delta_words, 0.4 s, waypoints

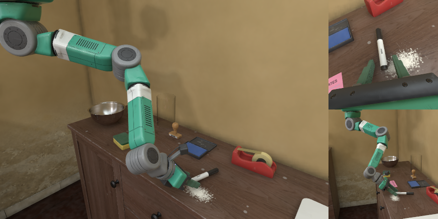R 89 481 562, 66 64 38, 50 0 -87, 46. Base. Camera 497, 0 37 93, 100 0 0

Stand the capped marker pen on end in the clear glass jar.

R right 0 tipaway 0 close 40
